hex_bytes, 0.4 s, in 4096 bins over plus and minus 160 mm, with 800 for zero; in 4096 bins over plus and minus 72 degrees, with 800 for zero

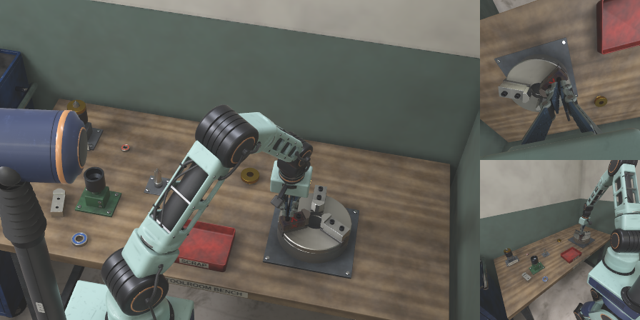R 173 1447 1214, 5 98 19, -98 1 20, 5. Base. Camera 1592, 2 72 69, 100 -3 0

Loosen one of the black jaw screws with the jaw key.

7A680181C80391D7FCFFC800800800
